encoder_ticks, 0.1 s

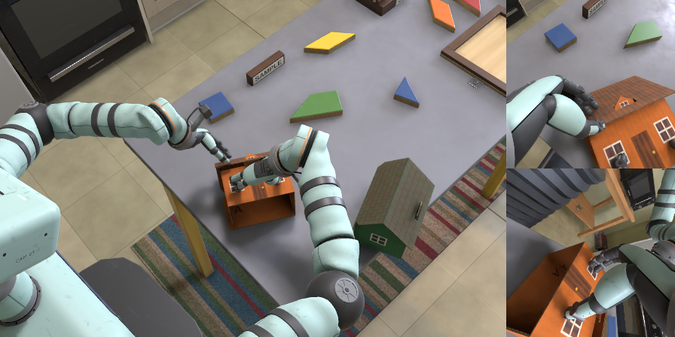R joints 67 23 -60 69 -100 89 58, 454 35 125, 17 23 -96, -76 65 2, 70, tips 13 -2 105, 18 81 105, 4 81 105. L joints 38 49 -42 117 76 -97 167, 455 132 130, 20 -73 -66, -45 -66 60, 17, tips 12 -25 104, 18 -56 106, 3 -54 105. Torso joints 408. Base. Camera 77 -411 1115, 34 41 -85, 69 -72 -7
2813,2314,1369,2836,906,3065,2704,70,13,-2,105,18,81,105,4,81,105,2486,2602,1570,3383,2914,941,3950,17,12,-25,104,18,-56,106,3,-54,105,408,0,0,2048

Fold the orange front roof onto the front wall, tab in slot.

2812,2312,1364,2829,901,3060,2701,55,14,-2,104,18,73,107,4,80,105,2490,2597,1564,3386,2910,933,3961,18,13,-24,105,18,-56,106,4,-54,104,408,0,0,2048
